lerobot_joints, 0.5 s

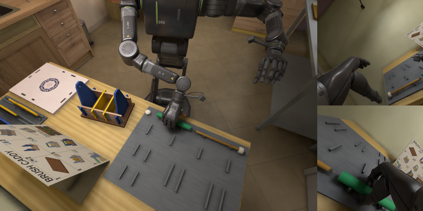R joints 68 -9 -93 63 22 -83 97, 544 108 32, 17 -4 -98, 95 -26 17, 30, tips 14 -6 124, 20 39 114, 5 40 110, -11 42 111, -24 51 106. L joints 110 117 -113 124 119 -11 -40, 392 431 270, 68 -19 -71, -68 19 -71, 96, tips 15 12 123, 21 -104 125, 4 -105 125, -13 -106 122, -28 -104 102. Torso joints 347. Base. Camera 897 117 720, -56 -12 -82, -20 98 -1
{"right_j1.pos": 67.7, "right_j2.pos": -8.5, "right_j3.pos": -92.8, "right_j4.pos": 63.4, "right_j5.pos": 21.8, "right_j6.pos": -83.1, "right_j7.pos": 96.6, "right_grip.pos": 32, "right_thumb_x.pos": 13.9, "right_thumb_y.pos": -5.8, "right_thumb_z.pos": 124.4, "right_index_x.pos": 20.1, "right_index_y.pos": 39.4, "right_index_z.pos": 113.9, "right_middle_x.pos": 4.8, "right_middle_y.pos": 39.6, "right_middle_z.pos": 109.6, "right_ring_x.pos": -10.8, "right_ring_y.pos": 42.3, "right_ring_z.pos": 110.7, "right_little_x.pos": -24.4, "right_little_y.pos": 50.6, "right_little_z.pos": 105.9, "left_j1.pos": 110.2, "left_j2.pos": 117.1, "left_j3.pos": -112.8, "left_j4.pos": 123.8, "left_j5.pos": 119.0, "left_j6.pos": -11.2, "left_j7.pos": -39.9, "left_grip.pos": 100, "left_thumb_x.pos": 15.2, "left_thumb_y.pos": 11.7, "left_thumb_z.pos": 123.2, "left_index_x.pos": 20.9, "left_index_y.pos": -103.7, "left_index_z.pos": 124.9, "left_middle_x.pos": 3.8, "left_middle_y.pos": -105.4, "left_middle_z.pos": 124.9, "left_ring_x.pos": -12.6, "left_ring_y.pos": -106.0, "left_ring_z.pos": 121.9, "left_little_x.pos": -27.7, "left_little_y.pos": -104.1, "left_little_z.pos": 102.3, "t1.pos": 346.7, "forward.pos": 0.0, "left.pos": 0.0, "turn_left.pos": 0.0}

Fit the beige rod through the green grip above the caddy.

{"right_j1.pos": 67.7, "right_j2.pos": -8.5, "right_j3.pos": -92.8, "right_j4.pos": 63.3, "right_j5.pos": 21.8, "right_j6.pos": -83.0, "right_j7.pos": 96.6, "right_grip.pos": 7, "right_thumb_x.pos": 5.6, "right_thumb_y.pos": 26.3, "right_thumb_z.pos": 124.8, "right_index_x.pos": 20.3, "right_index_y.pos": 38.7, "right_index_z.pos": 112.7, "right_middle_x.pos": 4.8, "right_middle_y.pos": 39.5, "right_middle_z.pos": 109.4, "right_ring_x.pos": -10.6, "right_ring_y.pos": 42.5, "right_ring_z.pos": 110.8, "right_little_x.pos": -24.2, "right_little_y.pos": 50.5, "right_little_z.pos": 105.8, "left_j1.pos": 110.1, "left_j2.pos": 117.0, "left_j3.pos": -112.7, "left_j4.pos": 123.8, "left_j5.pos": 119.0, "left_j6.pos": -11.1, "left_j7.pos": -39.9, "left_grip.pos": 100, "left_thumb_x.pos": 15.3, "left_thumb_y.pos": 11.8, "left_thumb_z.pos": 123.2, "left_index_x.pos": 21.0, "left_index_y.pos": -105.4, "left_index_z.pos": 124.7, "left_middle_x.pos": 3.8, "left_middle_y.pos": -105.4, "left_middle_z.pos": 124.8, "left_ring_x.pos": -12.6, "left_ring_y.pos": -106.1, "left_ring_z.pos": 121.9, "left_little_x.pos": -27.9, "left_little_y.pos": -103.6, "left_little_z.pos": 102.5, "t1.pos": 346.7, "forward.pos": 0.0, "left.pos": 0.0, "turn_left.pos": 0.0}
